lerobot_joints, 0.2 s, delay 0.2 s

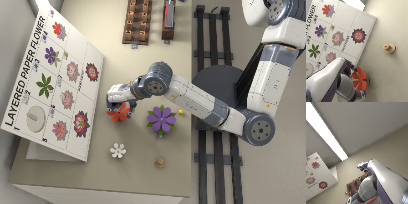R joints 104 33 -82 136 -123 90 -17, 457 -1 260, 37 70 -61, 77 -59 -22, 96, tips 15 -12 123, 21 106 124, 4 106 125, -13 107 122, -28 104 102. L joints 16 55 -4 107 44 -72 -10, 554 449 43, 13 34 -93, -94 33 -1, 38, tips 15 -10 124, 15 -83 125, 6 -44 72, -10 -40 65, -22 -39 59. Torso joints 629. Camera 446 832 856, 0 -46 -89, -100 -7 4
{"right_j1.pos": 103.7, "right_j2.pos": 33.4, "right_j3.pos": -82.1, "right_j4.pos": 136.0, "right_j5.pos": -122.5, "right_j6.pos": 90.5, "right_j7.pos": -16.6, "right_grip.pos": 100, "right_thumb_x.pos": 14.9, "right_thumb_y.pos": -12.0, "right_thumb_z.pos": 123.1, "right_index_x.pos": 21.1, "right_index_y.pos": 105.6, "right_index_z.pos": 124.2, "right_middle_x.pos": 3.9, "right_middle_y.pos": 106.3, "right_middle_z.pos": 125.3, "right_ring_x.pos": -12.6, "right_ring_y.pos": 106.7, "right_ring_z.pos": 121.6, "right_little_x.pos": -28.1, "right_little_y.pos": 104.4, "right_little_z.pos": 102.2, "left_j1.pos": 15.9, "left_j2.pos": 55.5, "left_j3.pos": -3.7, "left_j4.pos": 107.1, "left_j5.pos": 44.4, "left_j6.pos": -72.4, "left_j7.pos": -9.8, "left_grip.pos": 40, "left_thumb_x.pos": 15.1, "left_thumb_y.pos": -10.3, "left_thumb_z.pos": 124.3, "left_index_x.pos": 15.3, "left_index_y.pos": -83.2, "left_index_z.pos": 125.5, "left_middle_x.pos": 6.3, "left_middle_y.pos": -43.6, "left_middle_z.pos": 72.4, "left_ring_x.pos": -9.9, "left_ring_y.pos": -40.1, "left_ring_z.pos": 64.6, "left_little_x.pos": -21.7, "left_little_y.pos": -38.9, "left_little_z.pos": 58.5, "t1.pos": 629.1}

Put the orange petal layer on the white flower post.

{"right_j1.pos": 103.7, "right_j2.pos": 33.4, "right_j3.pos": -82.1, "right_j4.pos": 136.0, "right_j5.pos": -122.5, "right_j6.pos": 90.5, "right_j7.pos": -16.6, "right_grip.pos": 100, "right_thumb_x.pos": 14.9, "right_thumb_y.pos": -12.0, "right_thumb_z.pos": 123.1, "right_index_x.pos": 21.1, "right_index_y.pos": 105.6, "right_index_z.pos": 124.3, "right_middle_x.pos": 3.9, "right_middle_y.pos": 106.3, "right_middle_z.pos": 125.3, "right_ring_x.pos": -12.6, "right_ring_y.pos": 106.7, "right_ring_z.pos": 121.6, "right_little_x.pos": -28.1, "right_little_y.pos": 104.4, "right_little_z.pos": 102.2, "left_j1.pos": 17.5, "left_j2.pos": 56.1, "left_j3.pos": -3.6, "left_j4.pos": 107.6, "left_j5.pos": 45.4, "left_j6.pos": -74.2, "left_j7.pos": -9.6, "left_grip.pos": 39, "left_thumb_x.pos": 15.4, "left_thumb_y.pos": -10.4, "left_thumb_z.pos": 124.3, "left_index_x.pos": 15.3, "left_index_y.pos": -82.9, "left_index_z.pos": 125.5, "left_middle_x.pos": 6.3, "left_middle_y.pos": -43.6, "left_middle_z.pos": 72.3, "left_ring_x.pos": -10.0, "left_ring_y.pos": -40.2, "left_ring_z.pos": 64.5, "left_little_x.pos": -21.5, "left_little_y.pos": -38.9, "left_little_z.pos": 58.4, "t1.pos": 629.1}
